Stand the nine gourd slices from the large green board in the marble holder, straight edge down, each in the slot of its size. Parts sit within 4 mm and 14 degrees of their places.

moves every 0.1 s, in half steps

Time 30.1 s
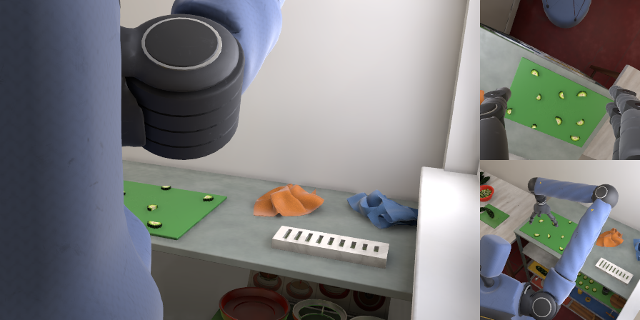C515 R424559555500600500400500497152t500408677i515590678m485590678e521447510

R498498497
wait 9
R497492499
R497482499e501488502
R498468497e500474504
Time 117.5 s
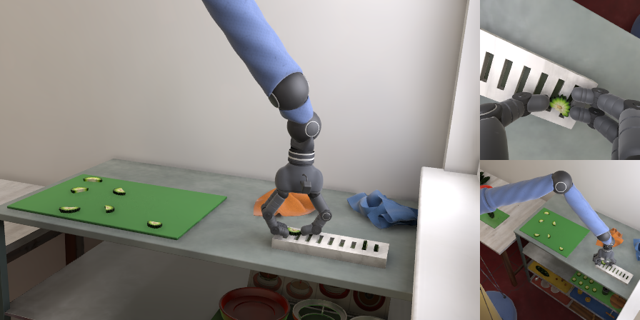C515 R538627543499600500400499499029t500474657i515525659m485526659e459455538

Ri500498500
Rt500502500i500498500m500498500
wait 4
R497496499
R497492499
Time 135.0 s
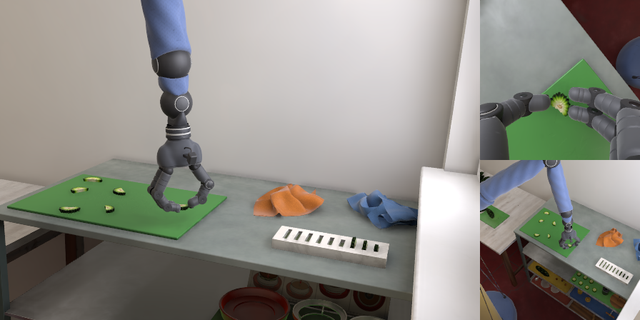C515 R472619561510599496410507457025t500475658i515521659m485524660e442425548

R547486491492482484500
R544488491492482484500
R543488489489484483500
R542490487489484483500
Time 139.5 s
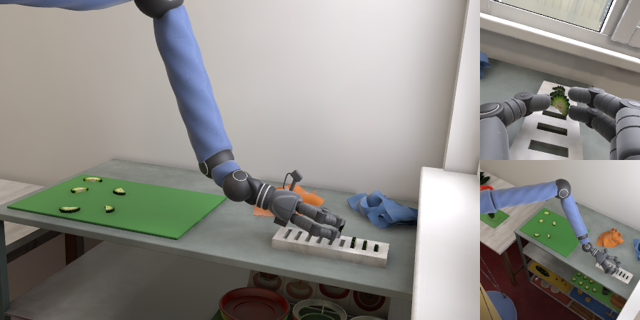C515 R564618533592524468472481406024t500475659i515520659m485523660e451490567

R507516493499492498500
R507514493499494498500
R504510495
R503504498
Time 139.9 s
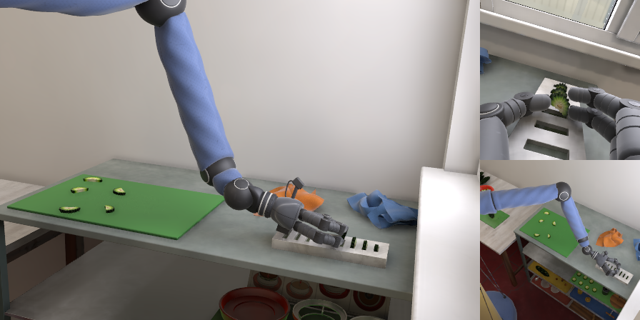C515 R565621532593523471475481405024t500475659i515520659m485523660e451494566

R502500499
R501500497
R501500497
R499502498
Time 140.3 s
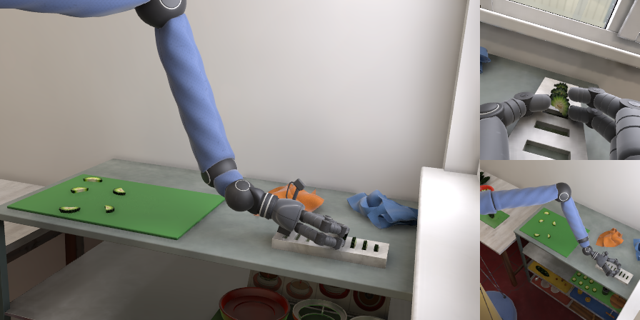C515 R566621532593523471475481405024t500475659i515520659m485523660e452495566

R497502499
hold
R494500499
R493500500
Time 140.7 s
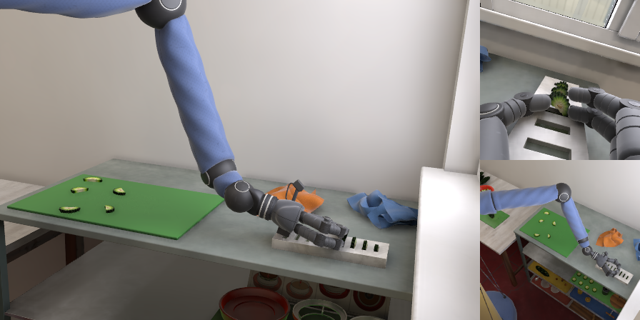C515 R566622532593523471475481405024t500475659i515520659m485523660e452496565

hold
Rt500502499m500498500
R494500499t500501500m500499500
Rt500499500i500501500m500501500
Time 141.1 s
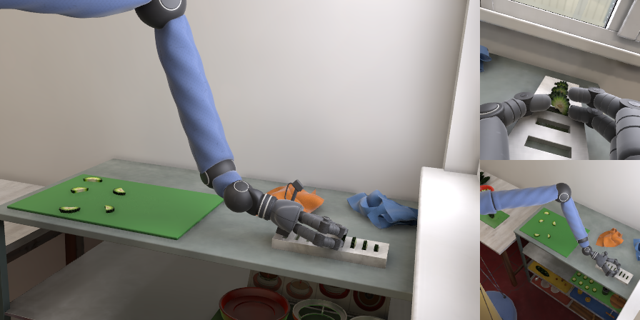C515 R565622532593523471475481405024t500475659i515520659m485524661e452496566

Rt500497500i500503500m500502499
hold
R497498499
Rt500496500i500503500m500504500
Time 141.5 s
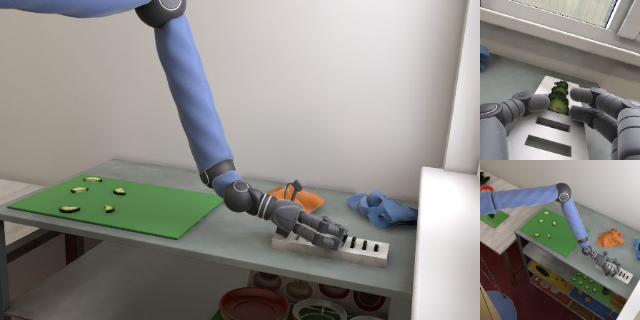C515 R565622532593523471475481405029t500473659i515523659m485526660e452496566

R496496500t500494500i500505500m500505500
R493494500m500506500
Ri500504501m500502501
Rt500500499m500499501
Rt500501500
